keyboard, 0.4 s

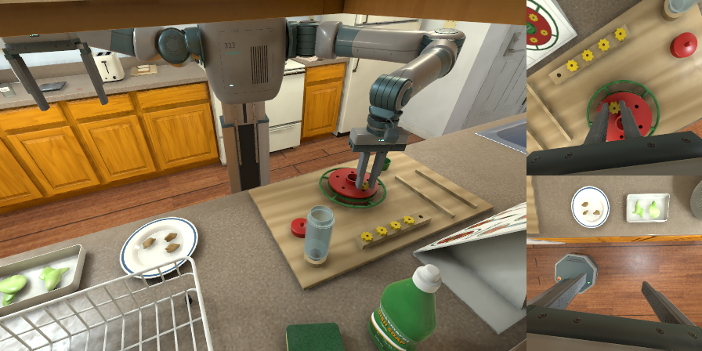R -488 203 614, 0 100 0, -98 0 -22, 128. L 279 445 556, 0 100 0, -100 0 1, 24. Base. Camera 519, -2 59 81, 100 3 0

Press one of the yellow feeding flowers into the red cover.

L> d1 f10 x24
